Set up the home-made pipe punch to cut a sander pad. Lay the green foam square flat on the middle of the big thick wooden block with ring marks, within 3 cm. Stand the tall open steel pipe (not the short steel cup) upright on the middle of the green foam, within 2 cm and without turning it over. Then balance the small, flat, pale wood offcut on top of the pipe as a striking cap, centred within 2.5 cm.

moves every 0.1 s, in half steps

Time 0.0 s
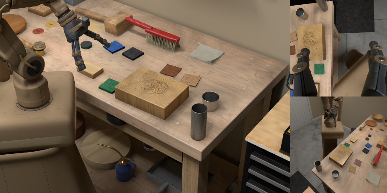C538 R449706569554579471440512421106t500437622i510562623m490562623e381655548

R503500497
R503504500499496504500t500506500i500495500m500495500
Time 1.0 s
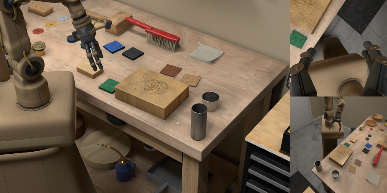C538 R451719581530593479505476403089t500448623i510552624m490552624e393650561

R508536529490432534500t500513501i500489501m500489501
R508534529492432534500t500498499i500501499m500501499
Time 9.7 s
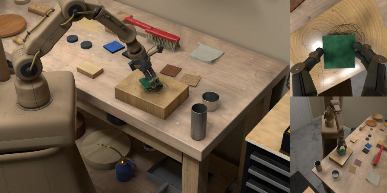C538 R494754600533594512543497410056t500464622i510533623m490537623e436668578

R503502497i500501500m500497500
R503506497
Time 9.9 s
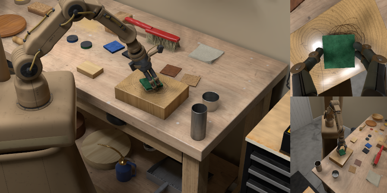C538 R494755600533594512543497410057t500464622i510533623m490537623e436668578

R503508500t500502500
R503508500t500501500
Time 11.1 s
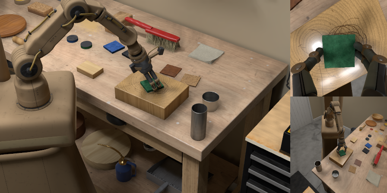C538 R494757600533594512543497410057t500464622i510534623m490537623e437669579

Rt500501500m500499500
Rt500499500i500501500m500501500
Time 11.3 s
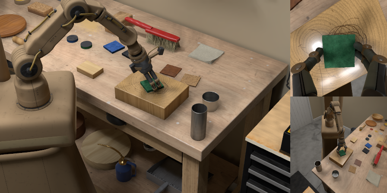C538 R494757600533594512543497410057t500464622i510534623m490537623e437669579

Rt500498500i500502500m500502500
Rt500498500i500503500m500502500
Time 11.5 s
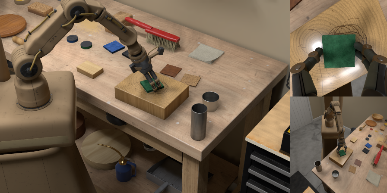C538 R494757600533594512543497410060t500463622i510534623m490539623e437669579

Rt500497500i500504500m500503500
Rt500495500i500508500m500505500
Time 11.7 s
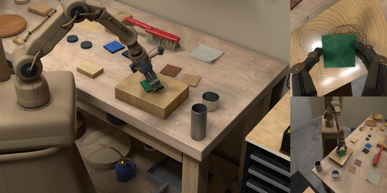C538 R494757600533594512543497410063t500461622i510537623m490540623e437669579

Rm500504500
Ri500504500m500501500
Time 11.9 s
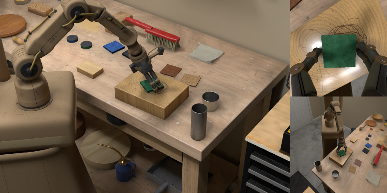C538 R494757600533594512543497410070t500458622i510542623m490543623e437669579

Rm500499500
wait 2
R500492497t500497500i500503500m500502500
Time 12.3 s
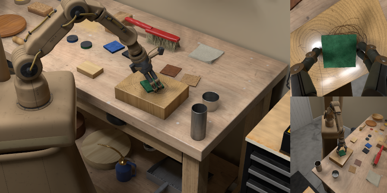C538 R494757600533594512543497410070t500458622i510542623m490542623e437669579

R501480490500502500500
R508468477500506500500t500497500
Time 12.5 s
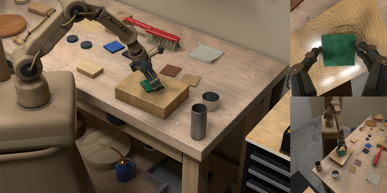C538 R494755599533594512542497409073t500456622i510544623m490543623e436668578

R519460463501512499500
R532458445501518496500m500501500
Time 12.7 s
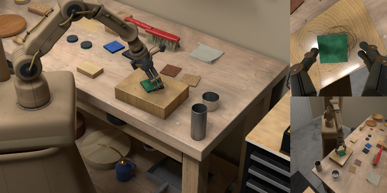C538 R496750596534593511538497408075t500455622i510544623m490544623e435666576

R542458432501522496500
R547460427503526494500
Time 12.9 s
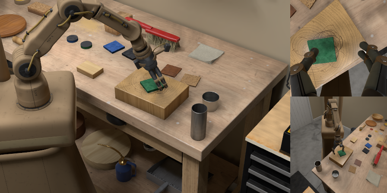C538 R501746588536593509530497405076t500454622i510545623m490544623e435666573

R550464424501526493500
R552466422501526493500
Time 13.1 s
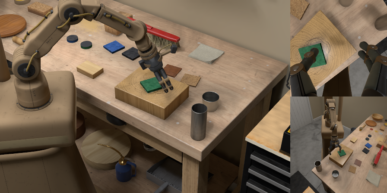C538 R506741580539592506521498402076t500454622i510545623m490544623e436666570

R552468422503526491500
R552470422501524490500
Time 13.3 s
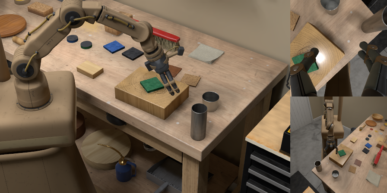C538 R512738572542591504511499401076t500454622i510545623m490544623e438667566

R552472425500524492500
R552478428500522492500
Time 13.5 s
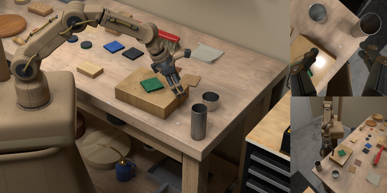C538 R517735563545589500502499400076t500454622i510545623m490544623e441670564

R549484431501518490500
R544496439500516492500
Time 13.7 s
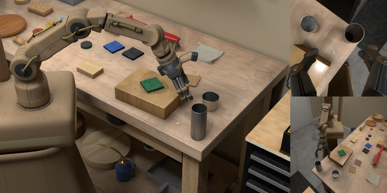C538 R523733556548588498495500400076t500454622i510545623m490544623e443674561

R538506448498514493500
R530518462500510494500
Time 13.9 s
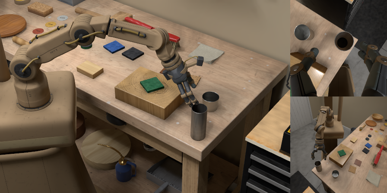C538 R527733550549587495490500401076t500454622i510545623m490544623e446678559

R521526478
R512522487500502500500
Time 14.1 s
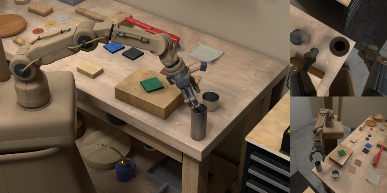C538 R529736547550586494488500401076t500454622i510545623m490544623e448682557

R507514493
R503508497
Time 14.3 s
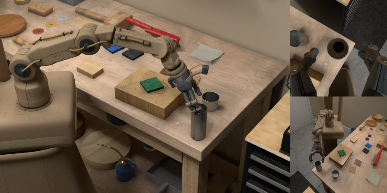C538 R530738547549587494487500401076t500454622i510545623m490544623e449684557

hold
hold
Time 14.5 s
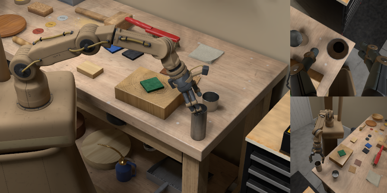C538 R530738547550587494487500401076t500454622i510545623m490544623e449684557

Rt500503500i500496500m500497500
R500504500t500504500
R499508501t500513500i500490501m500490501
